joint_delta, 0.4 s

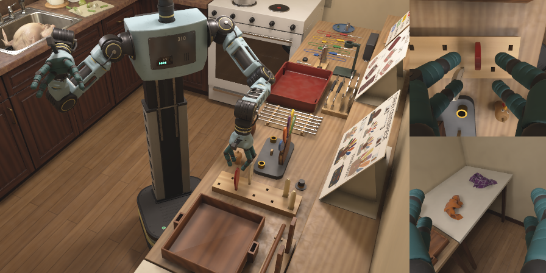R joints 11 52 47 137 -128 89 -64, 436 -451 550, 95 -19 -24, -23 -97 -13, 112, tips 19 -66 131, 19 66 131, -19 66 131, -19 -66 131. L joints 54 22 -52 80 53 -93 86, 557 105 161, 12 -13 -99, -73 -68 0, 36, tips 18 26 131, 19 -26 131, -19 -26 131, -19 26 131. Torso joints 832. Base. Camera 1558 -401 1168, -74 27 -62, 35 94 -1

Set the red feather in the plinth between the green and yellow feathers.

L494498497494495510497490t500495500i500505500m500505500r500496500
